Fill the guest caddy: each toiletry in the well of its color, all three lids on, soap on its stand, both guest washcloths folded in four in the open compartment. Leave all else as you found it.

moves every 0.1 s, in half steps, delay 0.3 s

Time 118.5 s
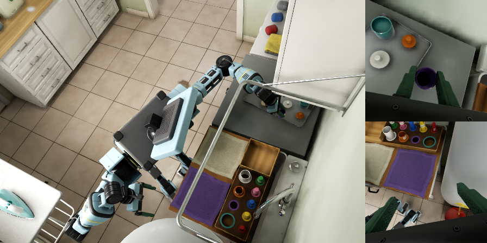C561 R414829324557582500501500400110e325829296 L583876452555582485474499403035e507843521

L432486422500506502500
L435488420500506500500e537492454
Re496496504 L435488420500504500500e540486446
L437490420500504500500e542486434
L437490418500504500500e543488426
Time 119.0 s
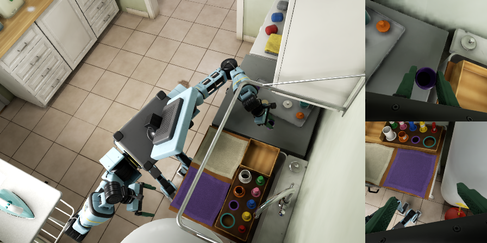C561 R414829324557582500501500400110e326829296 L562870430554582482469500405035e514843514

L439490419500504502500e543486422
Re504502498 L439492417500506500500e536482414
L439494417500506500500e533482407
L441494415500504500500e527480400
L443494413498504502500
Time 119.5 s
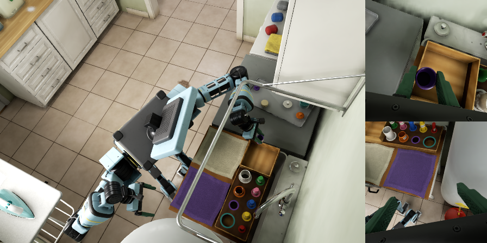C561 R414829324557582500501500400110e325828296 L545867408553582480466500406035e525839496

L445496413500506500500
L448496412500504500500
L450498410500504500500
L452502408500504500500e493486401
L454502408498504500500
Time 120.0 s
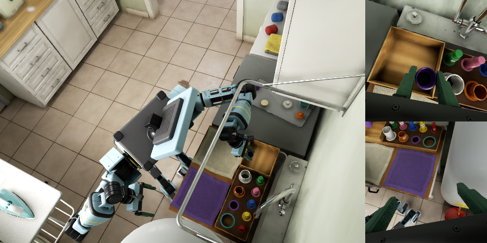C561 R414829324557582500501500400110e325829296 L531866387553582478462500408035e532834468

L456502408498506500500
L458506407500506500500
L458510407500504500500e468498408
L458514407e464498413
L462520409498502500500e459506417
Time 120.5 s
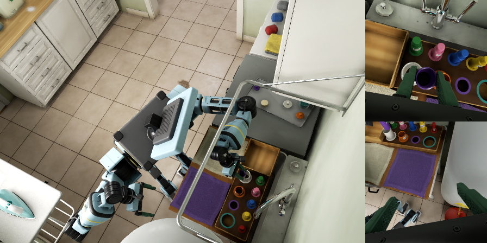C561 R414829324557582500501500400110e325829296 L517866359552582476458500409035e530832440

L467532418e460512427
L472540428500504500500
L483548454
L495552477
L501542492498500500500
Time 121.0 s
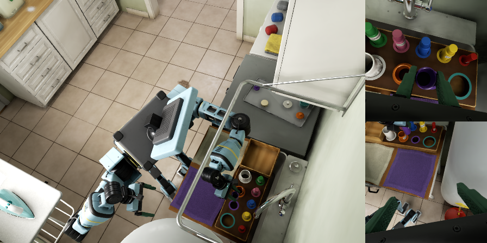C561 R414829324557582500501500400110e325829296 L507872334551582475456500410035e519833416

L500530498
L500516502
hold
hold
hold
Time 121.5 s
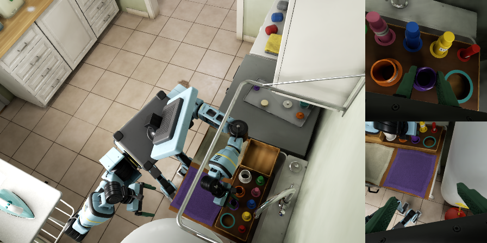C561 R414829324557582500501500400110e325829296 L505883329551582474455500411035e516839410

L500502498
L500504498502500502500
L500506500
L500506500500500500500
L500508500
L500512500
L500516500
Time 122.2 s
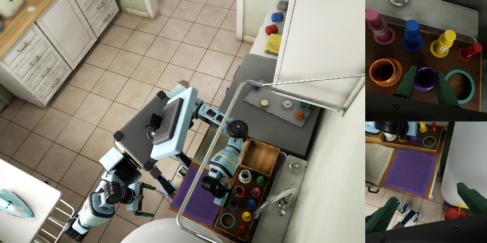C561 R414829324557582500501500400110e325829296 L505884329550583475455500411035e516840410

L500516500
L500516500
L500514500e500500500
L500510500
L500506500
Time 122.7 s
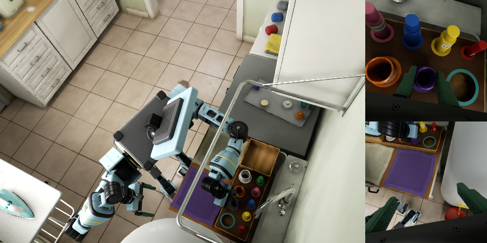C561 R414829324557582500501500400110e325829296 L506887329550583475455500411035e516842410

hold
hold
L500502500500500500512
hold
hold
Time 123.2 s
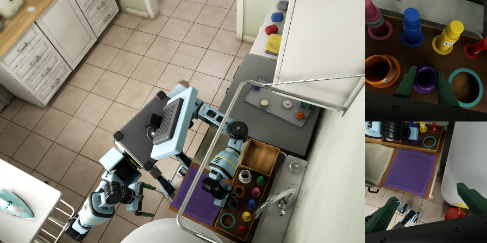C561 R414829324557582500501500400110e325829296 L506890329551583475455500411035e516842410

hold
L500498500
L496490502
L491482505
L487472507
L485462508
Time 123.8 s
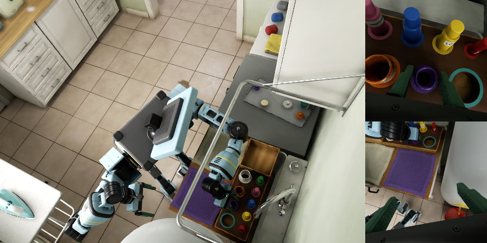C561 R414829324557582500501500400110e325829296 L505890329551583475455500411047e516843410

L483460508
L483462508
L485470506
L491480505
L496490502
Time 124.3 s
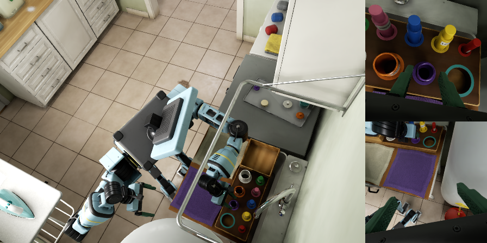C561 R414829324557582500501500400110e325829296 L503883331551582475455500411047e516839410

L498496500
hold
hold
L507496511500498500500e507490511
L513492524500498500503
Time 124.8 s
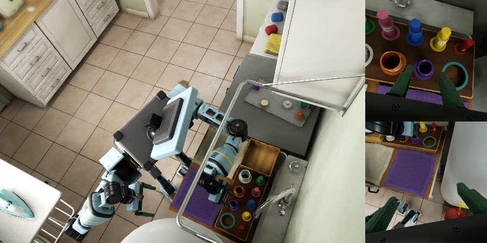C561 R414829324557582500501500400110e325829296 L500877332551583475455500411047e516836409

L522488539500496500500
L528486552500496500503
L537480567500494500500e535484560
Re504502498 L544476577500494500503e536464575
L547474586500492500500e533466582
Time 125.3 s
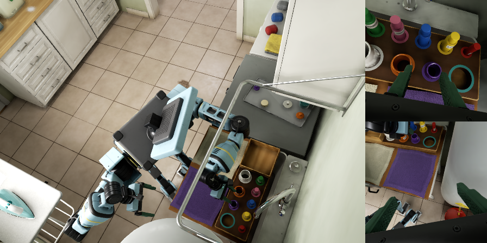C561 R414829324557582501501500400110e325829296 L503875339551582476457500410052e518835414

L548474588500492500503e532482588
L552480588502492502500e530492594
L554482589502492500503
L556486589500492500500
L558490589500492500503
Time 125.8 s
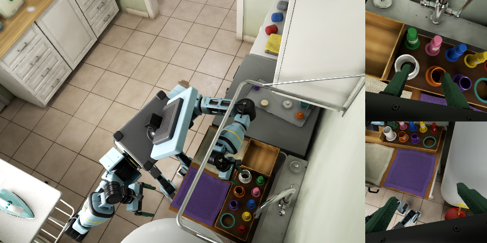C561 R414829324558582500501500400110e325829296 L514869358553582478462500407058e528829434

L558496589500492500500e506508605
L559498587502492500500
L560500587502492500500
L563504586500492500505
L563508586500492500500
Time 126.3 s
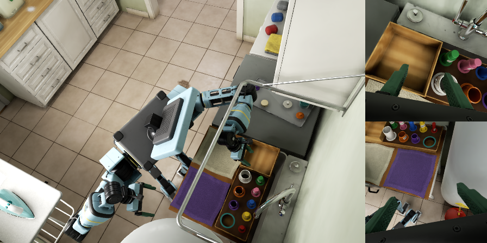C561 R414829324557582501501500400110e325829296 L529866383554582482469499405064e532830462

L563508586500492498500e474518590
L563506584500492498500e468512587
L563506586500492500505
L563508586500492500500
L563508586500492500500
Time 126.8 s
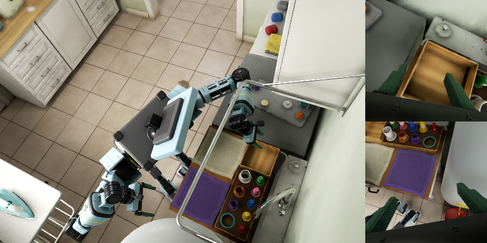C561 R414829324557582501501500400110e326829296 L546867407555582486476500403069e528836489

L563508586500492500500
L563508586502492500505
L565510584502492498500
L565512582500490498503
L567514580500490500500
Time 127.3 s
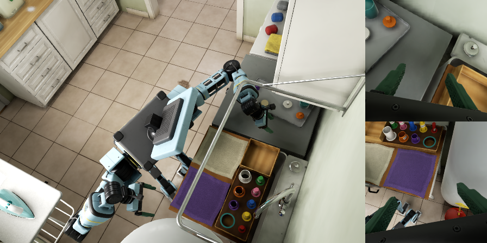C561 R414829324557582501501500400110e326829296 L565869433556583490484499401079e517841510

L570516576500492500500
L572520573500492500500
L574522571500492498500
L577526565500494498500
L580530561500494500500
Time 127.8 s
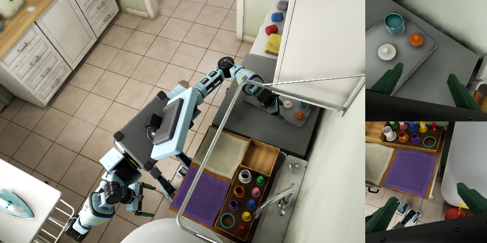C561 R414829324557582500501500400110e326829296 L581873453556583495491500400082e509844519

L578532555500492500500
L573532549500492498500
L562528539500494498500
L551522532500496500500
L538516522500496500500
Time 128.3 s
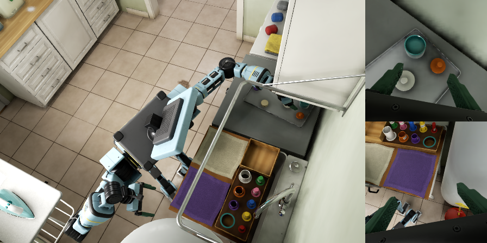C561 R414829324557582500501500400110e326829296 L605881472556583499499499400082e510844518

L524510515
L511504505
hold
L500500500
hold
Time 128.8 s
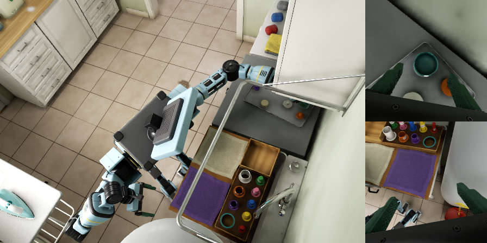C561 R414829324557582500501500400110e326829296 L615886479557582500502499400082e515844513

L502502500
L506508501
L510516499
L516526498
L522532499
L524534501
L524532501
